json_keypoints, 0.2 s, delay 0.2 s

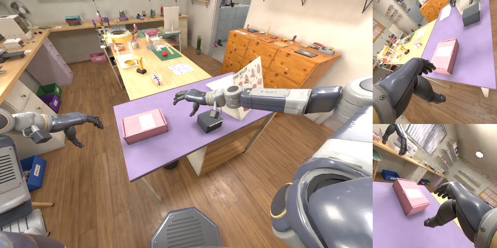R 555 -73 1023, 28 43 -86, 47 72 51, 81, tips 15 -1 125, 21 94 126, 4 94 126, -12 95 121, -27 94 108. L 459 316 1023, 5 -3 -100, -83 55 -6, 80, tips 15 1 125, 21 -95 126, 4 -94 126, -12 -95 122, -28 -95 107. Base. Head -10 49. Camera 110 -12 1428, 64 -11 -76, -17 -99 0
{"right": {"points": [521.2, -124.2, 1126.1, 531.3, -109.0, 997.3, 578.8, -36.8, 1048.9], "thumb": [14.5, -1.3, 124.7], "index": [21.4, 94.2, 125.7], "middle": [3.9, 94.3, 125.6], "ring": [-12.5, 94.6, 121.4], "little": [-27.1, 93.6, 107.5]}, "left": {"points": [453.4, 319.7, 1143.1, 417.6, 343.3, 1020.4, 500.9, 288.6, 1026.2], "thumb": [14.9, 0.6, 124.5], "index": [21.1, -94.5, 125.6], "middle": [3.9, -94.0, 125.6], "ring": [-12.2, -94.7, 121.9], "little": [-27.7, -94.6, 107.2]}, "base": [0.0, 0.0, 0.000], "head": [-0.166, 0.856]}

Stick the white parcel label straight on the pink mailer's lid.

{"done": true}
